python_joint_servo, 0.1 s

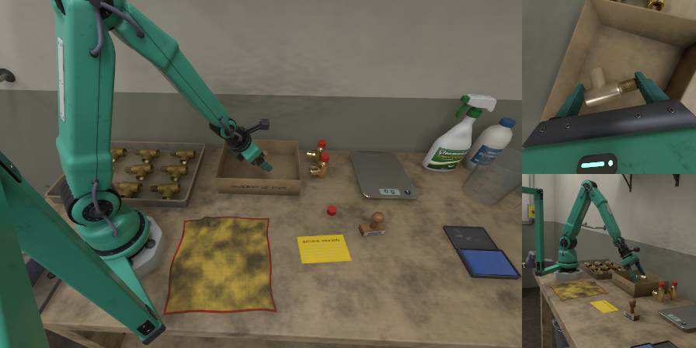R joints 1 18 133 -7 -169, 447 -8 67, 57 -1 -82, -17 -98 -11, 89. Camera 35 -460 590, 48 53 -70, 74 -68 0
arm.servo_j([0.017, 0.321, 2.327, -0.116, -2.956])
arm.gripper.move(0.089)

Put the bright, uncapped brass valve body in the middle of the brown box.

arm.servo_j([0.015, 0.411, 2.338, -0.225, -2.956])
arm.gripper.move(0.079)
